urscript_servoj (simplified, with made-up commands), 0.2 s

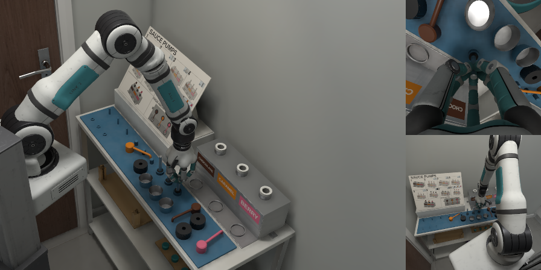R joints 28 40 114 0 26 -80, 479 -218 86, 0 0 -100, 62 79 0, 8, tips 0 -12 147, 11 -4 147, 7 10 147, -7 10 147, -11 -4 147. Torso joints 735. Base. Camera -564 -906 1330, 66 39 -64, 57 -82 9
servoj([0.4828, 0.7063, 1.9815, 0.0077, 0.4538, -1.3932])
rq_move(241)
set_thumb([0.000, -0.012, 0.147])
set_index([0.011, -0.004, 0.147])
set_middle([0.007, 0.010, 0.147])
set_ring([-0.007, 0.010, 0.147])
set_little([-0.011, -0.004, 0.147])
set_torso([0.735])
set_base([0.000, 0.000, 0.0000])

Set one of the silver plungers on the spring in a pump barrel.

servoj([0.4972, 0.6569, 1.9760, 0.0069, 0.5082, -1.4065])
rq_move(255)
set_thumb([0.000, 0.003, 0.138])
set_index([-0.008, 0.003, 0.133])
set_middle([-0.003, -0.005, 0.133])
set_ring([0.005, -0.006, 0.134])
set_little([0.008, 0.003, 0.133])
